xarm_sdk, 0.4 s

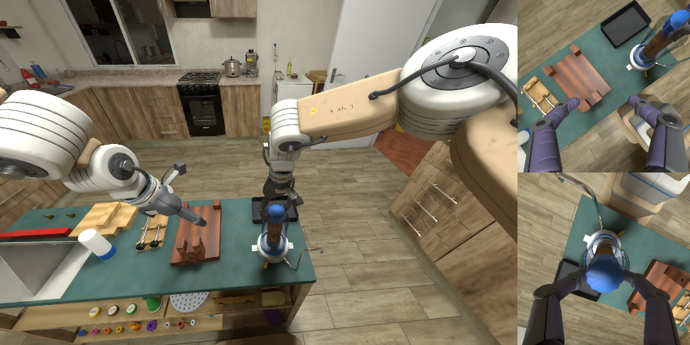R 431 -93 218, 0 0 -100, -35 94 0, 44, tips 0 -30 145, 0 31 146. L 397 148 278, 32 -22 -92, -57 -82 0, 74, tips 0 46 146, 0 -45 147. Base. Camera 105 -7 650, 77 -7 -64, -9 -100 0
right.set_servo_cartesian([431.0, -93.0, 217.6, -179.9, 0.1, -159.2])
right.set_gripper_position(299)
right.move_thumb(0.0, -29.8, 145.4)
right.move_index(0.0, 31.2, 145.8)
left.set_servo_cartesian([397.1, 148.1, 277.8, 179.9, -22.9, -34.7])
left.set_gripper_position(496)
left.move_thumb(0.0, 45.6, 146.2)
left.move_index(0.0, -44.5, 146.6)
base.move(0.0, 0.0, 0.0)

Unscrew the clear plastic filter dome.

right.set_servo_cartesian([430.6, -93.4, 217.5, -180.0, 0.0, -107.0])
right.set_gripper_position(202)
right.move_thumb(0.0, 9.2, 126.9)
right.move_index(0.0, -24.0, 113.8)
left.set_servo_cartesian([397.0, 147.9, 278.1, 179.9, -22.9, -34.7])
left.set_gripper_position(498)
left.move_thumb(0.0, 46.0, 146.5)
left.move_index(0.0, -44.6, 146.9)
base.move(0.2, -0.1, 0.0)
